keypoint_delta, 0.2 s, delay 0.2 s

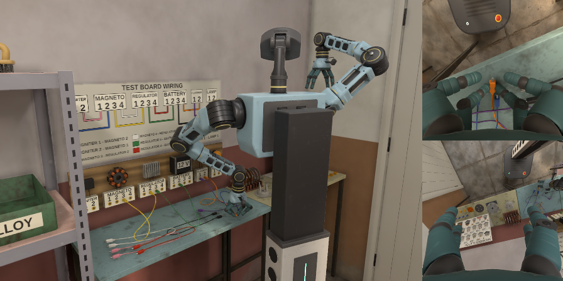R 541 68 1531, 0 100 0, -93 0 -38, 112, tips 19 -66 131, 19 66 131, -19 66 131, -19 -66 131. L 119 674 1355, -2 99 11, -97 1 -24, 29, tips 19 23 109, 19 -23 109, -19 -11 132, -19 11 132. Base. Camera 692, 0 22 98, 100 1 0

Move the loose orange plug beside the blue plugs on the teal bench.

R500500500500500499500500499 L500503500495500498504500500t500501500i500499500m500492500r500509500 B500500500
